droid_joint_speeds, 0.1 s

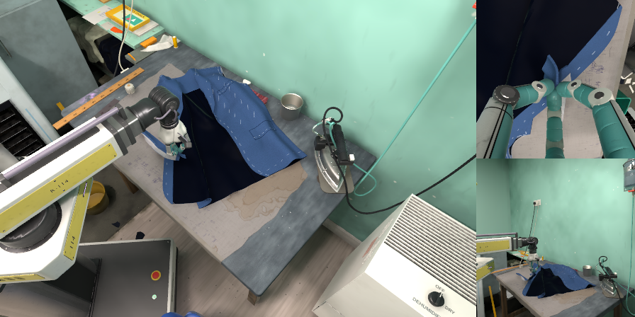R joints -42 16 16 0 -90 -148, 403 311 936, 0 -1 -100, -99 -16 0, 0, tips 0 -11 146, 5 6 145, -4 1 142. Torso joints 700. Camera 568 -354 1840, 5 56 -83, 100 -7 1

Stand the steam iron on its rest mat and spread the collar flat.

[0.00, 0.000, 0.000, 0.00, 0.00, 0.00, 1.00, 0.000, 0.000, 0.000, 0.000, 0.000, 0.000, 0.000, 0.000, 0.000, 0.100]
